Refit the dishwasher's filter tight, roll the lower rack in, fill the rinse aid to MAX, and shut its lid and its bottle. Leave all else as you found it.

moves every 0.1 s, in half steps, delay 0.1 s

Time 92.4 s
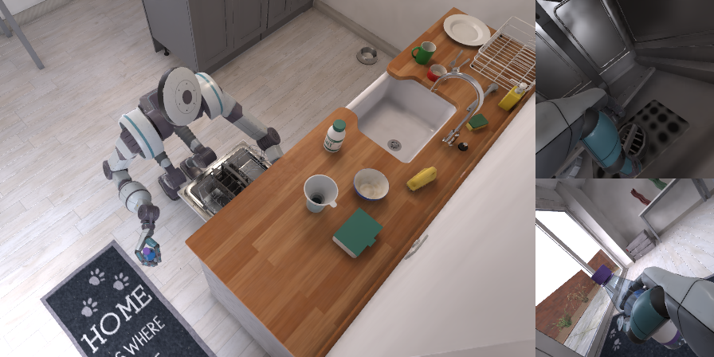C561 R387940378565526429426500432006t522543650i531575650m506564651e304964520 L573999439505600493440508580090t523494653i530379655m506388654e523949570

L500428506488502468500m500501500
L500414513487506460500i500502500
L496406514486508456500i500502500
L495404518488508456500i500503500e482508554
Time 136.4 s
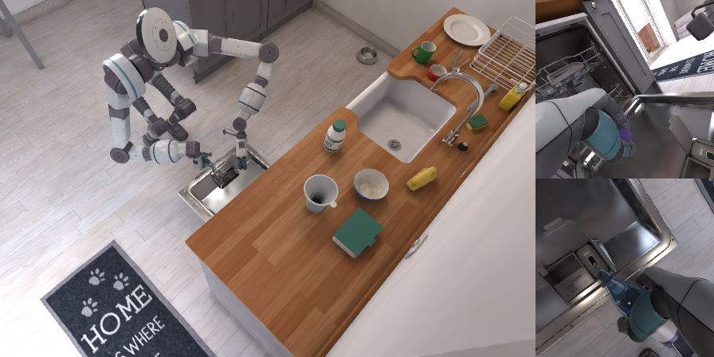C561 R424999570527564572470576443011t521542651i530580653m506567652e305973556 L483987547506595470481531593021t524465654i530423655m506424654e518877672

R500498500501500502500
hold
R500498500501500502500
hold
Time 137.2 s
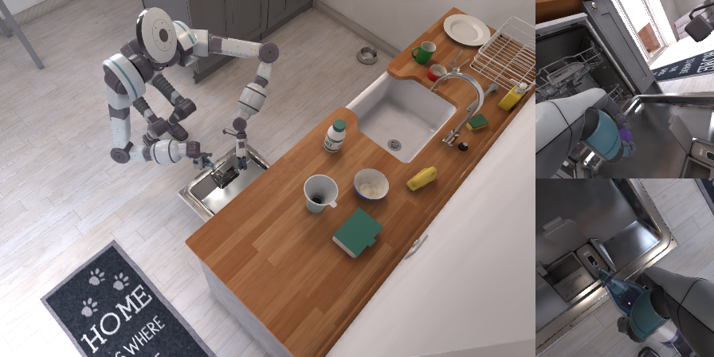C561 R424999570526564572469576444011t521542651i530580653m506567652e305973556 L483987547506595470481531593021t524465654i530423655m506424654e518877672

hold
hold
R500500500501500502500
hold
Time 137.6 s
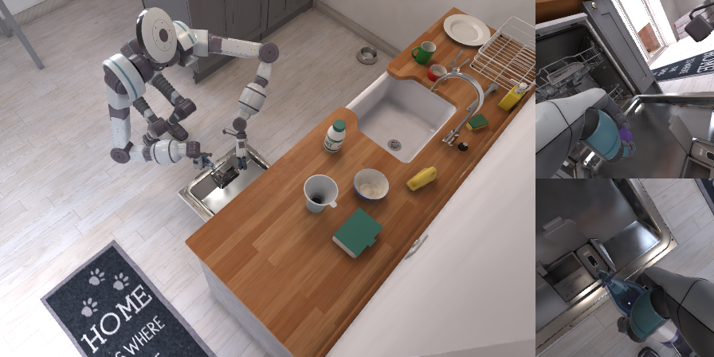C561 R424999570526564572469576444011t521542651i530580653m506567652e305973556 L483987547506595470481531593021t524465654i530423655m506424654e518877672

R499498498501500502500
hold
R500498500
hold
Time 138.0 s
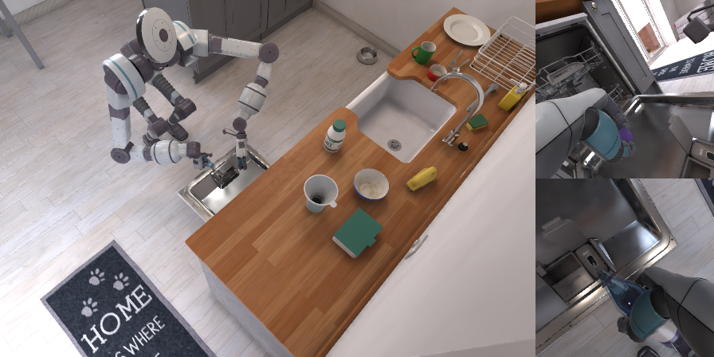C561 R423999570526564573468577444011t521542651i530580653m506567652e306973556 L483987547506595470481531593021t524465654i530423655m506424654e518877672

hold
hold
hold
hold
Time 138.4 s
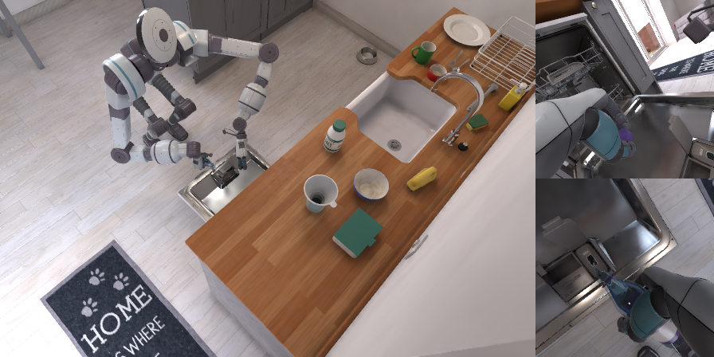C561 R424999570525564573468577444011t521542651i530580653m506567652e306973556 L483987547506595470481531593021t524465654i530423655m506424654e518877672

R500498500501500502500
hold
R500498500501500502500
hold
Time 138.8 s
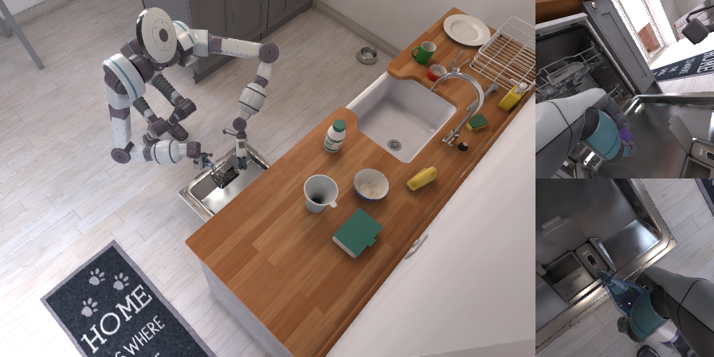C561 R424999570525564573468577444011t521542651i530580653m506567652e306973556 L483987547506595470481531593021t524465654i530423655m506424654e518877672

hold
hold
hold
hold
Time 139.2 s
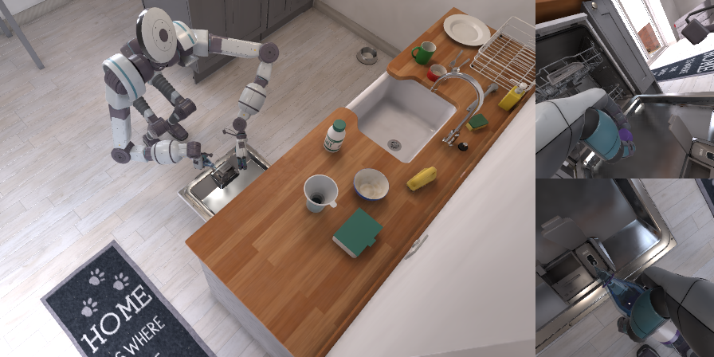C561 R424999570525563573468577445011t521542651i530580653m506567652e306973556 L483987547506595470481531593021t524465654i530423655m506424654e518877672

hold
hold
hold
hold
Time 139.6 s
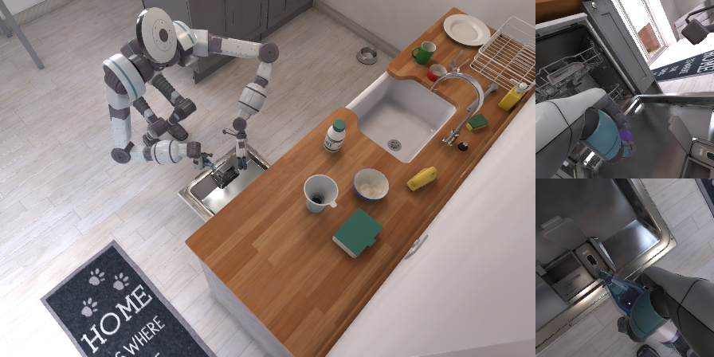C561 R424999570525563573467577445011t521542651i530580653m506567652e306973556 L483987547506595470481531593021t524465654i530423655m506424654e518877672

hold
hold
R505498496
R508498493501500502500
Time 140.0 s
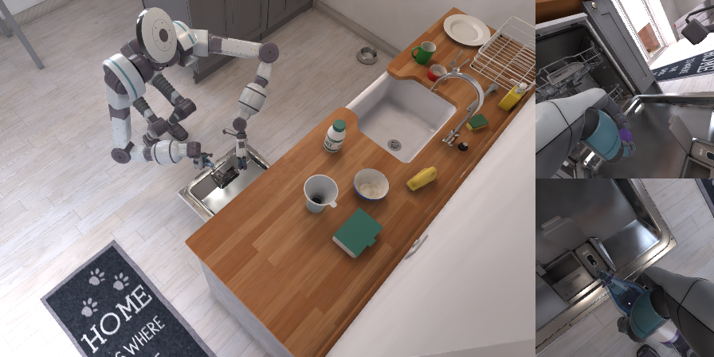C561 R424999570525563573467577445011t521542651i530580653m506567652e306973556 L483987547506595470481531593021t524465654i530423655m506424654e518877672

R506498494
hold
hold
hold
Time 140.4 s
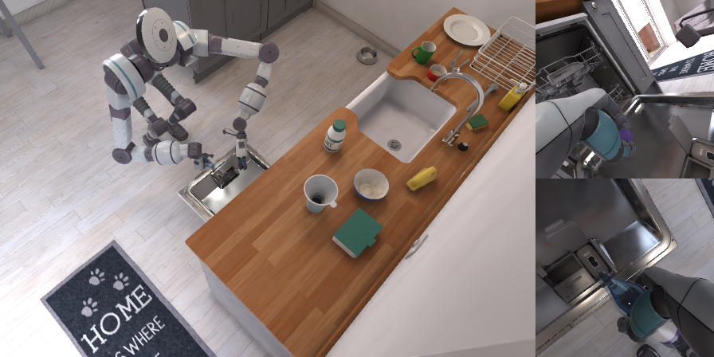C561 R425999569524563573467577445011t521542651i530580653m506567652e308974555 L483987547506595470481531593021t524465654i530423655m506424654e518877672

hold
R497498503501500502500e497494484
R491498505e495492477
R493498504e494494481
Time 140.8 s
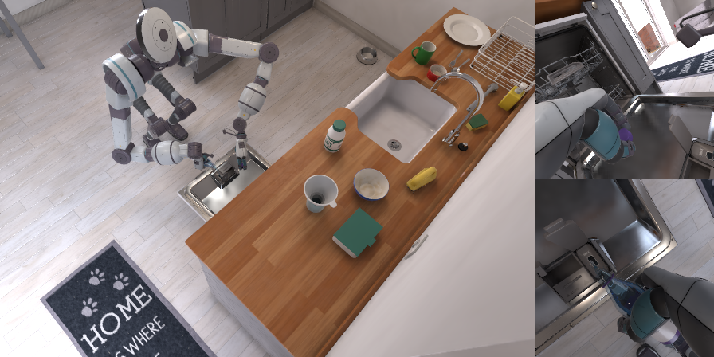C561 R424999570524563574467577445011t521542651i530580653m506567652e308973554 L483987547506595470481531593021t524465654i530423655m506424654e518877672

R494498502501498502500
R500498500
hold
R500500500
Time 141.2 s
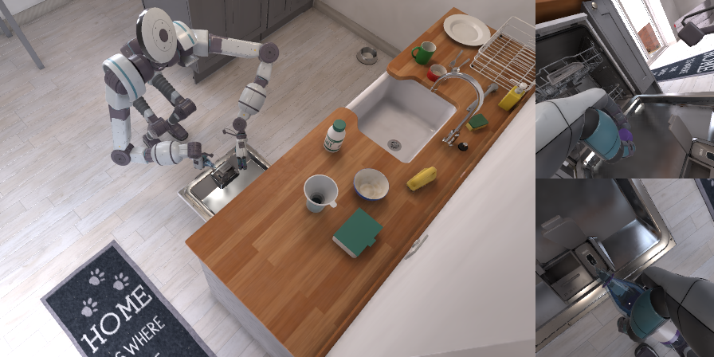C561 R423999570523563574466577445011t521542651i530580653m506567652e307972552 L483987547506595470481531593021t524465654i530423655m506424654e518877672

hold
hold
hold
hold
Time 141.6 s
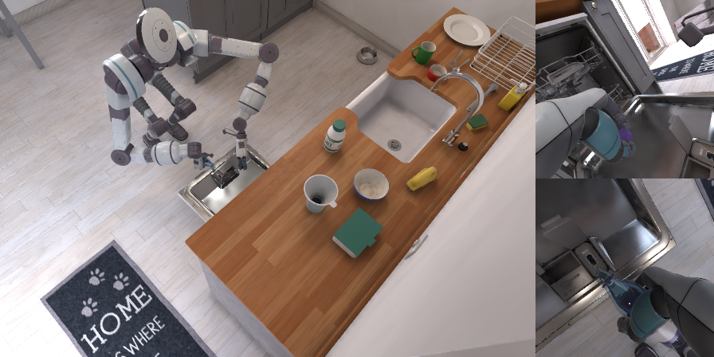C561 R423999570523563574466577445011t521542651i530580653m506567652e307972552 L483987547506595470481531593021t524465654i530423655m506424654e518877672

hold
hold
R512502492493500492500 Lt500490498m500501500
R525506486488502483500
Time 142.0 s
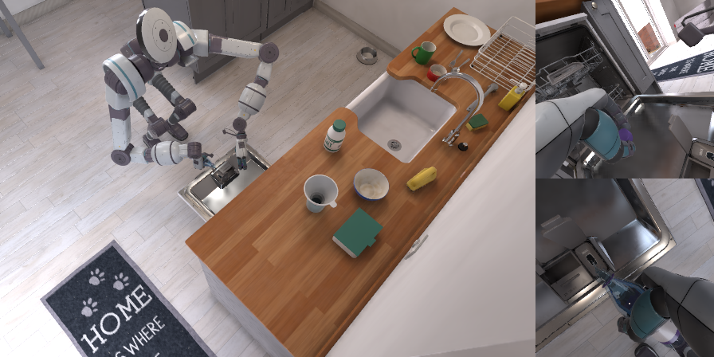C561 R424999570523563574467577445011t521542651i530580653m506567652e307972552 L483987547506595470481531593021t524465654i530423655m506424654e518877672

R523504486486502477500
R512498492483500474500
R505492496484500476500 Lt500492498
R503490497487502479500 Li499506498
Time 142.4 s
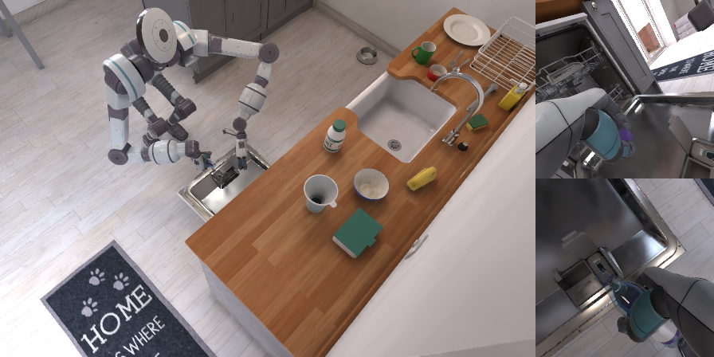C561 R428999567534566567479575437011t521542651i530580653m506567652e303972552 L483987547506595470481531593021t524465654i530423655m505423654e518877672

R504492499491502484500 Lt500493498
R503494497491500486500
Lt500491498i500507498m500502499
Lt501488498i500509497m500503499
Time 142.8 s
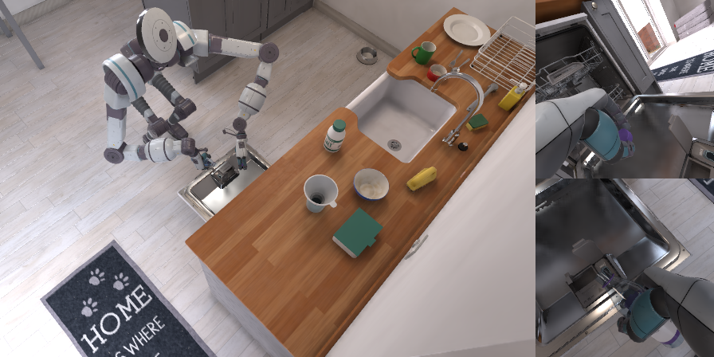C561 R429999567541566562488572432011t521542651i530580653m506567652e297971554 L483987547506595470481531593022t523465653i530423655m505423654e518877672

Lt501486497i500510497m500504499
hold
Lt501487497
Lt501490498i499507498m501502499
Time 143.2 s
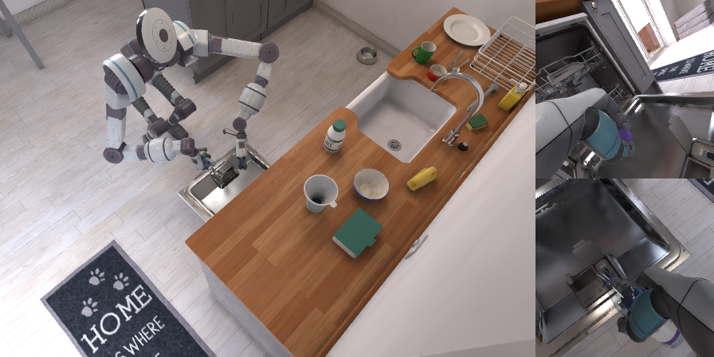C561 R429999567542566562488572432011t521542651i530580653m506567652e296970554 L483987547506595470481531593021t523465654i531423655m505424655e518877672

Lt501491498i499506498
Lt501492498i499505498
Lt500493498m500501499
hold
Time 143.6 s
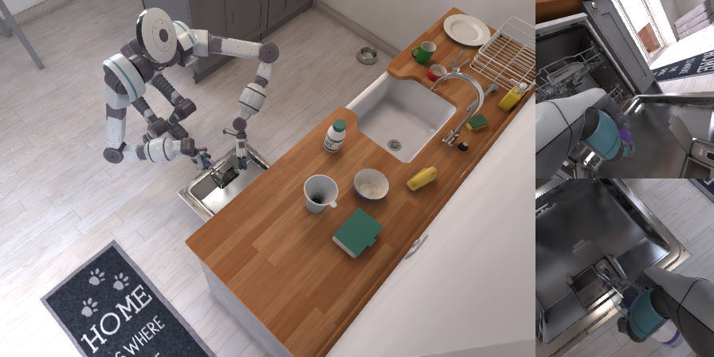C561 R429999567542566562488572432011t521542651i530580653m506567652e296970554 L483987547506595470481531593022t523465654i530423654m506423654e518877672

Lt501490498i500508498m500503499
Lt501485497i500511497m500504499
Lt502482495i499513496m500506498
hold
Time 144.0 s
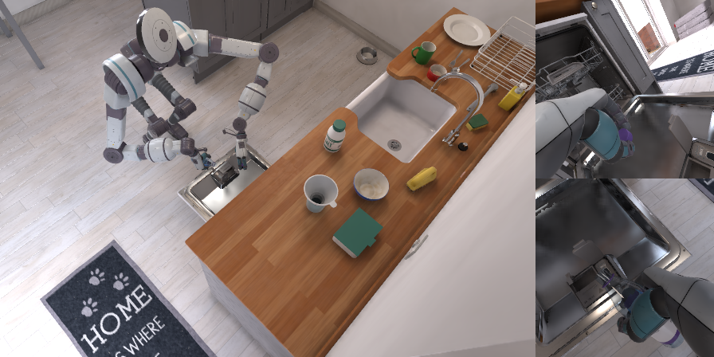C561 R429999567542566562488572432011t521542651i530580653m506567652e296970554 L483987547506595470481531593021t523464654i531423654m505424654e518877672

R502498499493500492500 Lt501486497i499510497m501504499
R507492496483502472500e453488511 Lt501488498i500509498m501503499
R508486487476500464500 Lt501489498
R507480470479500467500 Lt501491498i499507498m500502499
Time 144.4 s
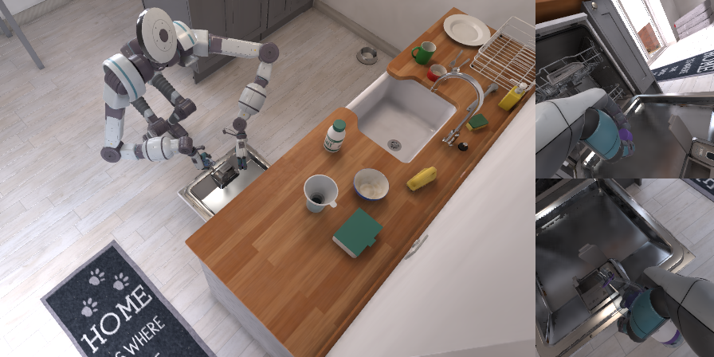C561 R430999566550565557496568426011t521542651i530580653m506567652e292970555 L483987547506595470481531593021t524465654i531423655m505424655e518877672

R510476451479500473500 Lt500493498i499505498m500501499
R512468431474500472500 Lt500494498i499504498
R514462420469500470500e463478482 Lt499495499i500503499
R517458415467502469500e467482488 Li500504499
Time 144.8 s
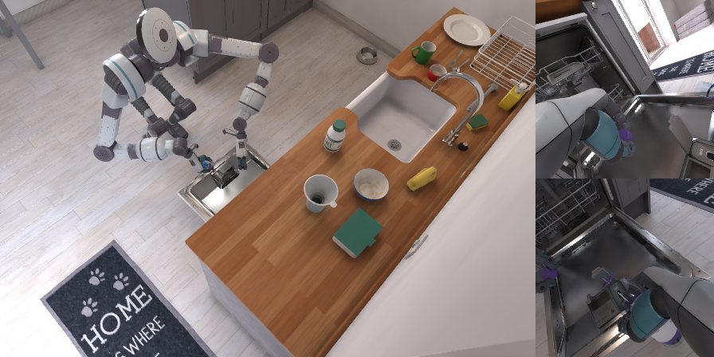C561 R433999554562563547510553416011t521542651i530580653m506567652e283966554 L483987547506595470481531593022t523465654i530423654m505423654e518877672

R518458417465504469500e475490502 L496506495t500491498i500507498m501503499
R521458420464508472500e485500517 L487516485t501486496i499510497m501504498
R523456421464512474500e497510530 L476526470t502487497m501504499
R526456423463514476500e510520543 L468538458
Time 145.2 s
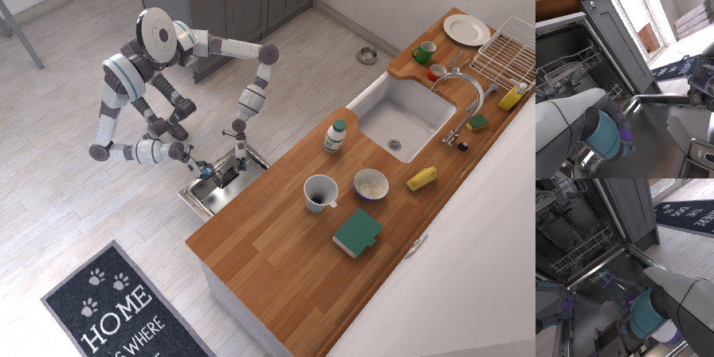C561 R439992535577558528516525404011t521542651i530580653m506567652e278964554 L480990544506595470481531593021t523464653i530423654m506423654e518880668

R528456422462516479500e521528554 L463544449t501487497m500505499
R530454423460518481500e534534561 L458548448t501486496i499510497m500505498
R531454427459520484500e548538566 L455540451497500499500t501485496i499511497
R534452430460522486500e560540571 L451532459
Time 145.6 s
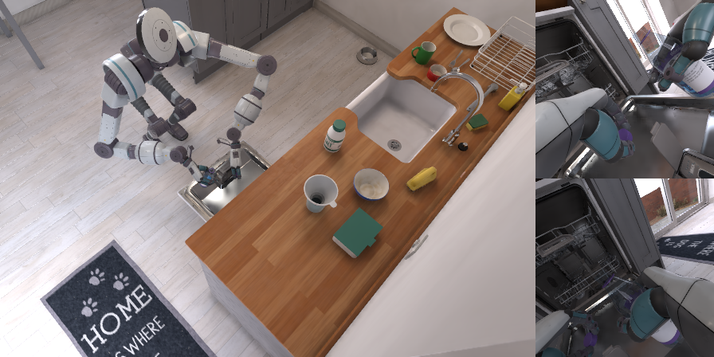C561 R444984520585552507508500400011t521541651i530580653m506567652e282968561 L473999535506595470481530593021t524464653i530423654m505424654e516887657

R536450430460524487500e576540573 L452518467t501485496
R539450431462526491500e588538571 L458504480498502501500t501487497i500509498m501504499
R540450433463528495500e600534565 L463496501496502499500t500491498i500506498m501503499
R543448436464530499500e601526535 L460488525493500498500t500492498m500502499
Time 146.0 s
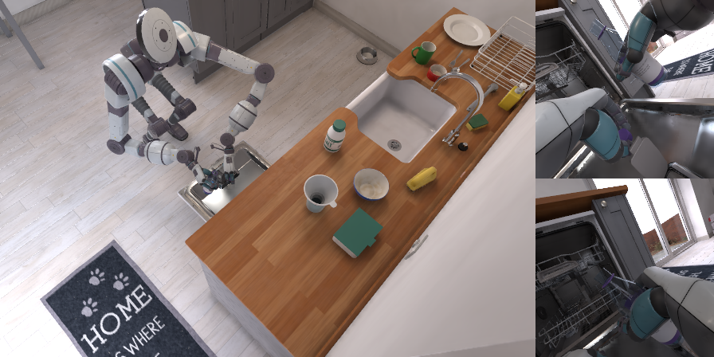C561 R452974504587544480492473404011t521541651i530580653m506567652e296975573 L464999529506595469482532593021t524464653i530423655m506424654e513893648

R543452442466530500500e584512486 L453490544489500499500t500493498i500505498m500502499
R535458453473524502500e563502455 L451498549487500498500
R526470469482518502500e540498456 L453510549487500498500t501490498i499508498m501503499
R512486486 L454520546487500498500t501484496i499511497m501505498
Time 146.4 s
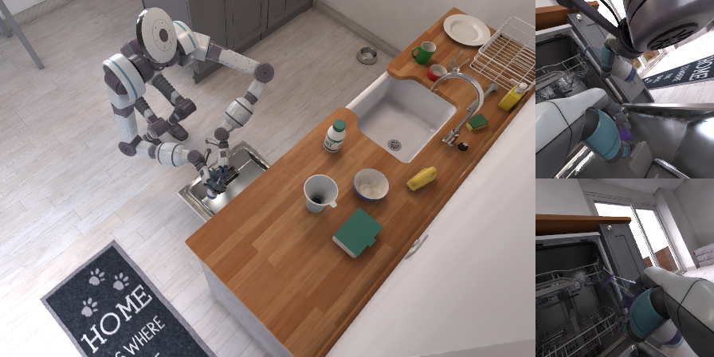C561 R459964492582538456476454415011t521541651i530580653m506567652e313978572 L455999537507592462483539591021t524465653i531423654m505423654e513898654

L459530542487500498500t502477494i499515495m501507497e481556538
L462538539487500498500t502479494m500507497e478556530
L470542531489500497500t502481495i499513496e478552524
L476542524491500499500t501484496i499511497m500505499e479546519
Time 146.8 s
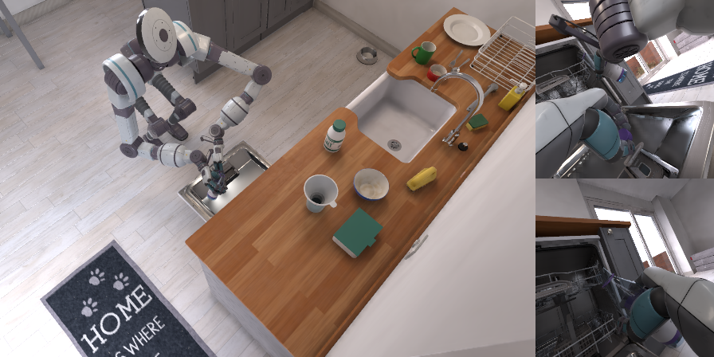C561 R460963491580537453474452416011t521541651i530580653m506567652e316978569 L446999546509588454483547587020t524464653i531424655m505424654e509909662

L485538517491500499500t501490498i499507498m501504499e481538512
L489532512491500499500t500492498i499506498m501502499
L492528507t500494498i500505498
L495522504496500499500t499495499i500504499m500501499
